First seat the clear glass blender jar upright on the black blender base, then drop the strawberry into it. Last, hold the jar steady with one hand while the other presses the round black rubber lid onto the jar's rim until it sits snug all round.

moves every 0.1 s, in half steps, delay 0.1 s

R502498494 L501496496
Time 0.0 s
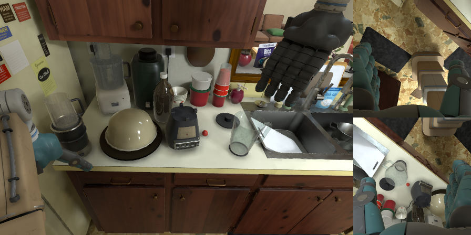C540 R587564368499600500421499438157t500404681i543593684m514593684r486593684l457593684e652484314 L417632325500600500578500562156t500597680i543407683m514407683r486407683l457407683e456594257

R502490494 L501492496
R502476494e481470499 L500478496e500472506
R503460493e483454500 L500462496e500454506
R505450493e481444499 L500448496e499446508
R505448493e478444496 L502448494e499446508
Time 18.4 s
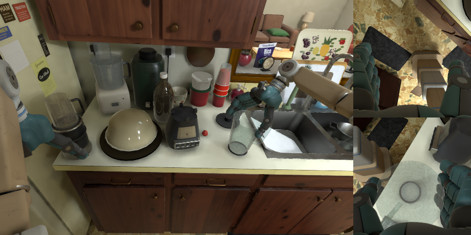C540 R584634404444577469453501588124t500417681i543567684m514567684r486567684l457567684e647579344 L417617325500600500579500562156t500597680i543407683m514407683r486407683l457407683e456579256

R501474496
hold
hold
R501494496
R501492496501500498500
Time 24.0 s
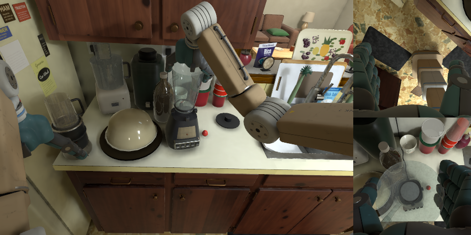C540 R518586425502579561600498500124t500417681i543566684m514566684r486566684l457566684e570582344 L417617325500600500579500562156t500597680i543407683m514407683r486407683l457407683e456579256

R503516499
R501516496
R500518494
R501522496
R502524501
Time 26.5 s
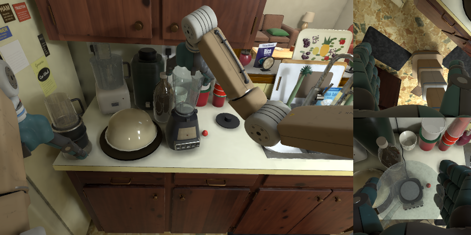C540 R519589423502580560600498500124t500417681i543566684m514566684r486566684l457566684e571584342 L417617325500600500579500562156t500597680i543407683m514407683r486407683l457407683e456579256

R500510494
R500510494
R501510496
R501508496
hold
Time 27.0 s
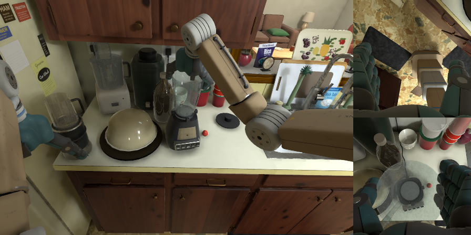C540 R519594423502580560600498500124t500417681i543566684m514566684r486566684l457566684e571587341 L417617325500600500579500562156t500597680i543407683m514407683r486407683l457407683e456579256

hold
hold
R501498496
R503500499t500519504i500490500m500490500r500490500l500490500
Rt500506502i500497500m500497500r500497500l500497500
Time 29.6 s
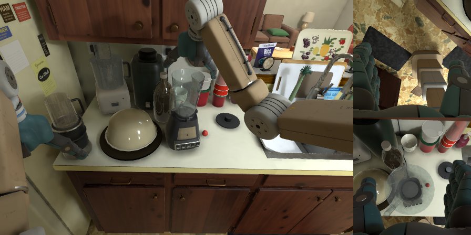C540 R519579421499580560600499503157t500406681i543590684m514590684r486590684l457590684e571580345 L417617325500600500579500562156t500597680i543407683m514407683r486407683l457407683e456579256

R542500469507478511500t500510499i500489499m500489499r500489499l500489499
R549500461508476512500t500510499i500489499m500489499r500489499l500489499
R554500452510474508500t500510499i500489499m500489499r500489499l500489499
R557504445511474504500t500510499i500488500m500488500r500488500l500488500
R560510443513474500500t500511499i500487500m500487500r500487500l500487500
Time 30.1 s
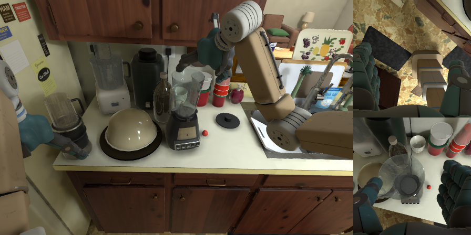C540 R530579412479574564597507524125t500421681i543572683m514572683r486572683l457572683e592591345 L417617325501600500579500562156t500597680i543407683m514407683r486407683l457407683e456579256

R561518446510474495500t500511499i500487500m500487500r500487500l500487500
R561528452508476490500t500512500i500488500m500488500r500488500l500488500
R557540462508478486500t500513500i500488500m500488500r500488500l500488500
R552554475504478482500t500513500i500488500m500488500r500488500l500488500
R545562487499478480500t500513500i500488500m500488500r500488500l500488500
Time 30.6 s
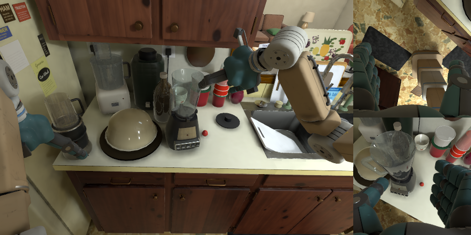C540 R546586399468569565589499546094t500436680i543555683m514555683r486555683l457555683e625597339 L417617325501600500579500562156t500597680i543407683m514407683r486407683l457407683e456579257

R537566499497478480500t500513500i500489500m500489500r500489500l500489500
R529570507496478481500t500513500i500495500m500495500r500495500l500495500
R522574515496478483500t500511500i500495500m500495500r500495500l500495500
R518574520496478483500t500506500
R513576522495476485500t500501500i500498500m500498500r500498500l500498500
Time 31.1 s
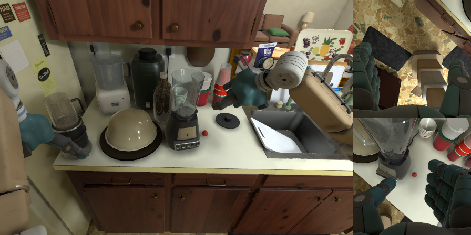C540 R556606400467576556576485564065t500452680i543543683m514543683r486543683l457543683e643596332 L417617325500600500579500562156t500597680i543407683m514407683r486407683l457407683e456579257

R509576527496476488500t500503500i500499500m500499500r500499500l500499500
R504574529499476491500t500512498i500495499m500495499r500495499l500495499
R501574532502474494500t500502500i500499500m500499500r500499500l500499500
R497574537504474495500t500505500i500498500m500498500r500498500l500498500
R494570538508476497500t500497501i500502501m500502501r500502501l500502501
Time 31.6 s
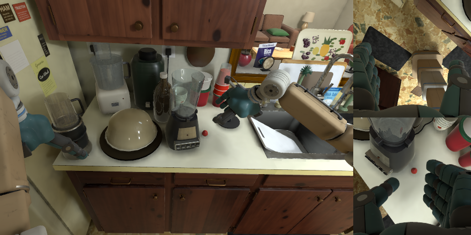C540 R558629408463581546556480581054t500459680i543538683m514538683r486538683l457538683e644599328 L417617325500600500579500562156t500597680i543407683m514407683r486407683l457407683e456579257

R491570541511478498500i500502500m500502500r500502500l500502500
R487568544514478497500
R485566546519480496500
R485562546520480497500t500499500
R485554539519484496500
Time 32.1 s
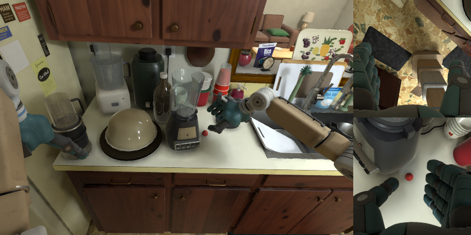C540 R555650420456578544535470589058t500457680i543540683m514540683r486540683l457540683e636604326 L417617325500600500579500562156t500597680i543407683m514407683r486407683l457407683e456579257

R485542533518488498500
R488528521513492499500
R491514512510494497500
R495502502
hold
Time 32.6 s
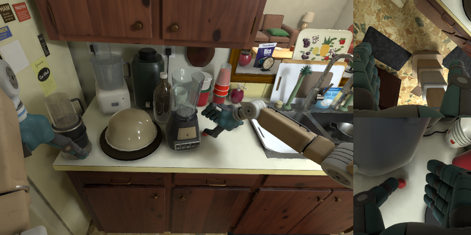C540 R552662429452573548524458588058t500457680i543541683m514541683r486541683l457541683e629607326 L417617325500600500579500562156t500597680i543407683m514407683r486407683l457407683e456579257

hold
R499496497
R499498497t500503500i500498500m500498500r500498500l500498500
R495500496t500505500i500495500m500495500r500495500l500495500
R494506493
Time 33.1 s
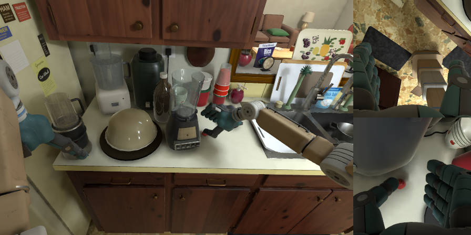C540 R552662429452573549523457587057t500457680i543540683m514540683r486540683l457540683e628607326 L417617325500600500579500562156t500597680i543407683m514407683r486407683l457407683e456579257

R488514491t500505500i500495500m500495500r500495500l500495500
R486520491499502502500t500504499i500499500m500499500r500499500l500499500
R488524491t500510498i500497500m500497500r500497500l500497500
R494526493t500502499i500499500m500499500r500499500l500499500
R498524495t500506499i500497500m500497500r500497500l500497500
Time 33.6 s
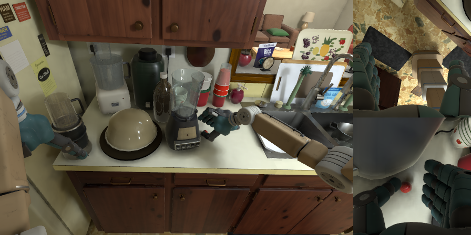C540 R549669428452573549524458587045t500464680i543535683m514535683r486535683l457535683e625609325 L417617325500600500579500562156t500597680i543407683m514407683r486407683l457407683e456579257

R501522496t500497501i500500501m500500501r500500501l500500501
R501516496i500500501m500500501r500500501l500500501
R499508497t500497501i500501500m500501500r500501500l500501500
R500504496t500497501
hold
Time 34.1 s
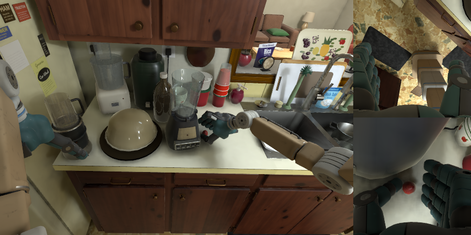C540 R549673428451573549524458587043t500465680i543534684m514534684r486534684l457534684e622609325 L417617325500600500579500562156t500597680i543407683m514407683r486407683l457407683e456579257

R501504496t500496501
Rt500495501
Rt500500501i500497500m500497500r500497500l500497500
Rt500502501i500495500m500495500r500495500l500495500
R501506496
Rt500502500i500499500m500499500r500499500l500499500
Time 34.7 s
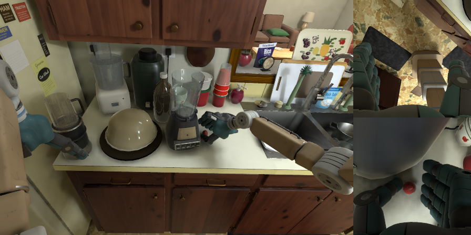C540 R548673427451573548524458587038t500468680i543531683m514531683r486531683l457531683e622609325 L417617325500600500579500562156t500597680i543407683m514407683r486407683l457407683e456579257

Rt500508498i500497499m500497499r500497499l500497499
Rt500512497i500495499m500495499r500495499l500495499
Rt500510498
Rt500498502i500499501m500499501r500499501l500499501
Rt500496503i500497501m500497501l500497501
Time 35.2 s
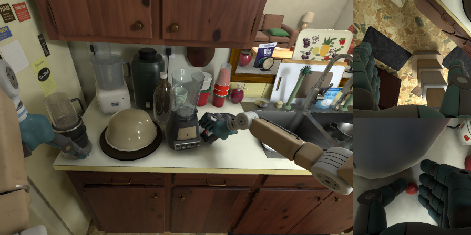C540 R549675428452573548524458587023t500477678i543526683m514526683r486526683l457526683e622609325 L417617325500600500579500562156t500597680i543407683m514407683r486407683l457407683e456579257

Rt500494503i500497501m500497501r500502501l500497501
Ri500495500m500495500l500495500
Ri500495500m500495500l500495500
Ri500495500m500495500l500495500
Rt500501500i500499500m500499500r500499500l500499500
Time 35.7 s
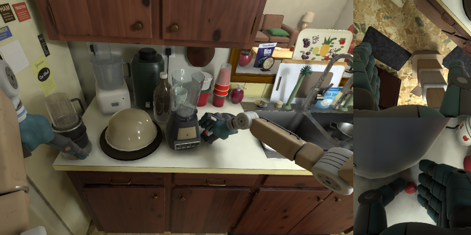C540 R549674428452573549524458587024t500474680i543524684m514524684r486524684l457524684e622610324 L417617325500600500579500562156t500597680i543407683m514407683r486407683l457407683e456579257

Rt500502500
Ri500499499m500499499l500499499
Rr500499499
Rt500502500
Ri500499500m500499500r500499500l500499500
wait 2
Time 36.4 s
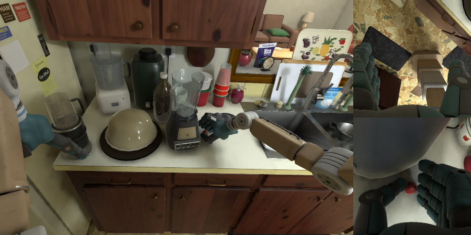C540 R549674427452573549524458587022t500476680i543523683m514523683r486523683l457523683e622610324 L417617325500600500579500562156t500597680i543407683m514407683r486407683l457407683e456579257

R503490499
R503480497
R505464498
R507456498i500499500m500499500r500499500l500499500
R505462498t500502500i500499500m500499500r500499500l500499500
R503472497t500499500i500499500m500499500r500499500l500499500
